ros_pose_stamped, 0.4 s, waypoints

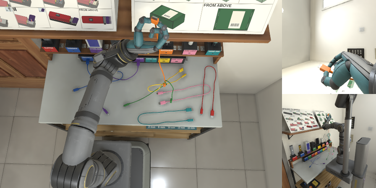R 407 -178 705, 52 -25 82, -43 -90 0, 6, tips 16 25 91, 15 50 92, 5 38 53. Base. Camera 90 -152 1145, 29 1 -96, 3 -100 0
pose: {position: {x: 0.4067, y: -0.1785, z: 0.7045}, orientation: {x: 0.294, y: -0.069, z: 0.930, w: 0.211}}
gripper: {position: 0.0061}
thumb: {thumb_x: 0.0157, thumb_y: 0.0254, thumb_z: 0.0909}
index: {index_x: 0.0152, index_y: 0.0502, index_z: 0.0921}
middle: {middle_x: 0.0051, middle_y: 0.0379, middle_z: 0.0525}
base: {forward: 0.0000, left: 0.0000, turn_left: 0.000}

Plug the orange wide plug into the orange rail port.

pose: {position: {x: 0.4064, y: -0.1783, z: 0.7061}, orientation: {x: 0.295, y: -0.068, z: 0.929, w: 0.211}}
gripper: {position: 0.0000}
thumb: {thumb_x: 0.0176, thumb_y: 0.0461, thumb_z: 0.0779}
index: {index_x: 0.0192, index_y: 0.0306, index_z: 0.0783}
middle: {middle_x: 0.0051, middle_y: 0.0374, middle_z: 0.0528}
